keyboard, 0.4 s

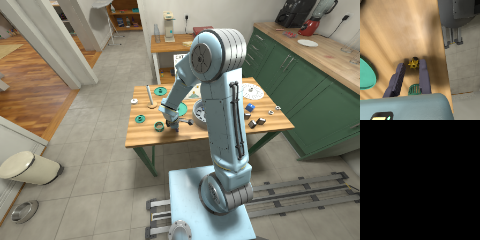R -17 599 383, 18 98 0, 2 0 -100, 31. Base. Camera 1491, 0 80 60, 100 0 0

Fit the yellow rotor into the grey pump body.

> x30
